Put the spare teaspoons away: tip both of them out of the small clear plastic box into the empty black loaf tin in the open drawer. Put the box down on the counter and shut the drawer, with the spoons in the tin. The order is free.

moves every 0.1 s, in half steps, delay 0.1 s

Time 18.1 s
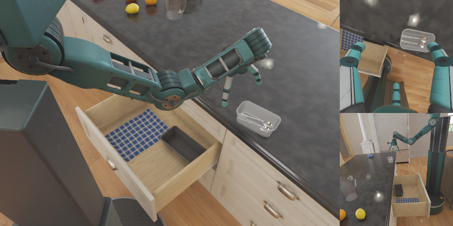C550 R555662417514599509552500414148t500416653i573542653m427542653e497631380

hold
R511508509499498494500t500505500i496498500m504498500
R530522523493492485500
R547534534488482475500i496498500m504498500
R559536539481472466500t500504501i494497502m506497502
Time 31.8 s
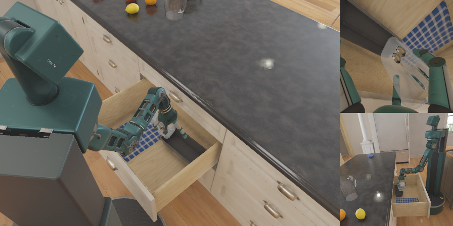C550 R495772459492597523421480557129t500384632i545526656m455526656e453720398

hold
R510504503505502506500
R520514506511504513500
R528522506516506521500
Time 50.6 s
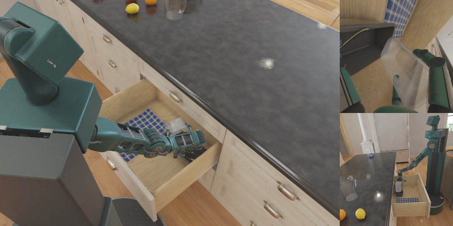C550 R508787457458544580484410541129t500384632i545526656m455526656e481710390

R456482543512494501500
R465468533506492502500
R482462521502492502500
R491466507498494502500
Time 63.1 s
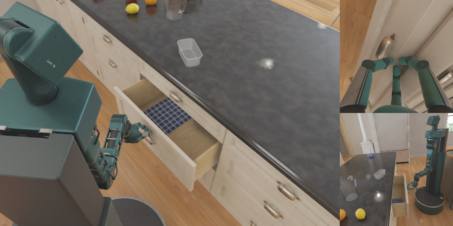C550 R471781454559565549550424541013t500485652i513507652m487507652e434730367

R585498569
R581498567i504502502m496502502
R573500562
R568500556m497502502
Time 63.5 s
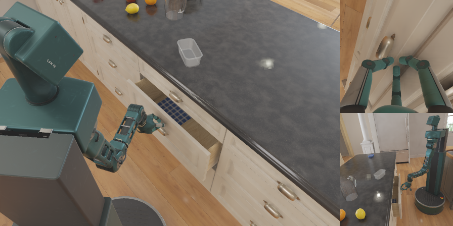C550 R488781468559565548550424541015t500485652i514508653m486508653e440727383

R556500547
R549500538i502501501
R538500531m499501501
R530500525i500500501
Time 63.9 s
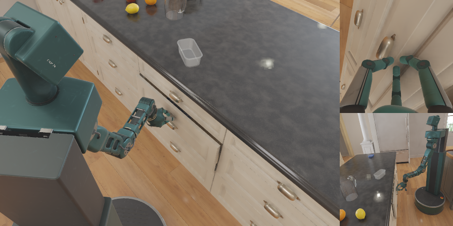C550 R499781477559565549550424541017t500485652i515509654m485509654e447722396

R521500518
R515500513i499500500m501500500
R513500511
R513500509i499499499m501499499
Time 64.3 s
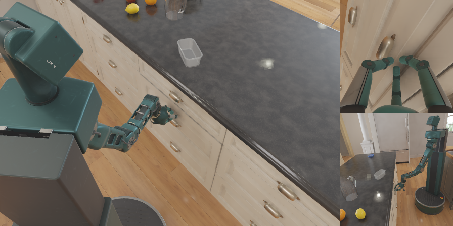C550 R503781481559565549550424541017t500485652i515509654m485509654e451719401

R513500509
R511500509
R509498509
Ri501501500
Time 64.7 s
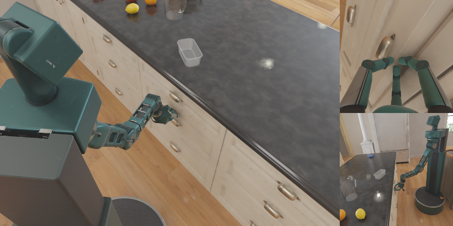C550 R505782482559565548550424541012t500485652i512507652m488507652e452717403

hold
Ri502501501
R505498506t500497500i506503501m494503501
R494494498t500491500i512507501m488507501
R481490486t500486500i519511501m481511501
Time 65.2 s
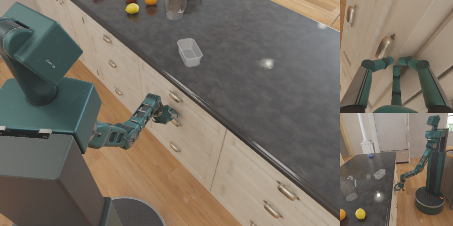C550 R505782482559565548550424541013t500483652i512507651m488507651e452717403

R464486471t500483501i525514501m475514501
R451484458t500482500
R444482453t500482500i513508500m487508500
R442482453t500482500i511506500m489506500
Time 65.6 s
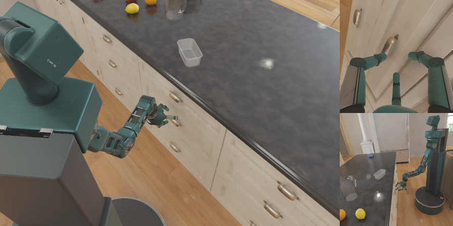C550 R497778476559565549550424541064t500462653i536521652m464521652e448722396

R446484455t500483500i512507500m487507500
R453484462t500483500i514508500m485508500
R466488471t500482500i516509500m484509500
R478492480t500482500i516509500m484509500
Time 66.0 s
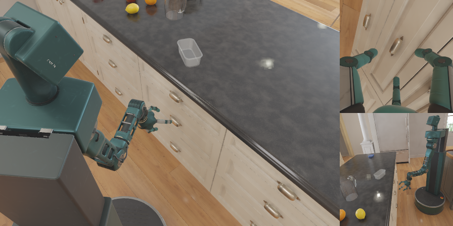C550 R487775467559565549550424541101t500441653i551529653m449530653e441727385

R487496491t500481500i516509500m484509500
Rt500486500i515508500m486508500
Rt500491500
Rt500494500
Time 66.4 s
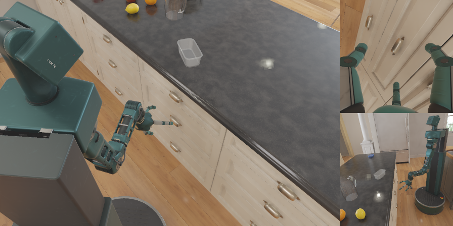C550 R484774465559565548550424541147t500419653i571541653m429541653e439728382

Rt500497500
Rt500500499
hold
hold
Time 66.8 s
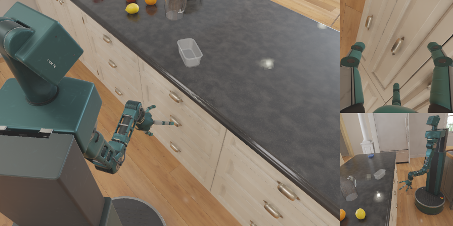C550 R485774465559565549550424541148t500416653i573542653m427542653e439728382

hold
hold
hold
hold
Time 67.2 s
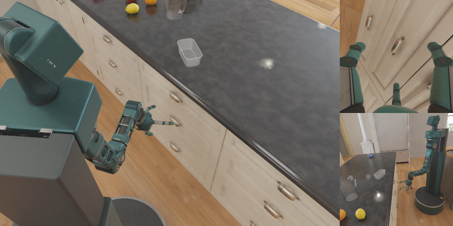C550 R485774465559565549550424541148t500416652i573542653m427542653e439728382

hold
hold
hold
hold
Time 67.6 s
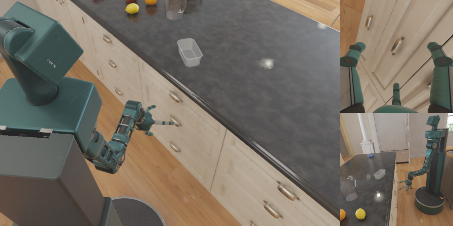C550 R485774465559565549550424541148t500416652i573542653m427542653e439728382

done
